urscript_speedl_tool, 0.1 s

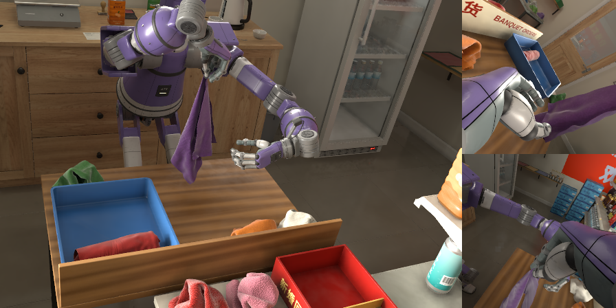R 18 525 1288, -12 97 23, 89 0 45, 0, tips 12 43 124, 20 49 125, 4 52 127, -12 47 122. L 139 748 1271, -91 12 40, 35 -27 90, 30, tips 15 -24 124, 21 -69 125, 4 -69 125, -12 -70 122. Base. Camera 927, 8 52 85, 99 -16 0

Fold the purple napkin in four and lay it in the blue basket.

speedl(in_tool([0.012, -0.005, 0.012, 0.12, 0.00, -0.43]), a=5) # right
rq_move(255) # right
set_thumb([0.000, 0.000, 0.000]) # right
set_index([0.000, 0.000, 0.000]) # right
set_middle([0.000, 0.000, 0.000]) # right
set_ring([0.000, 0.000, 0.000]) # right
speedl(in_tool([0.000, -0.024, 0.024, -0.23, 0.05, 0.01]), a=5) # left
rq_move(176) # left
set_thumb([0.000, 0.000, 0.000]) # left
set_index([0.000, 0.000, 0.000]) # left
set_middle([0.000, 0.000, 0.000]) # left
set_ring([0.000, 0.000, 0.000]) # left
set_base([0.000, 0.000, 0.00])
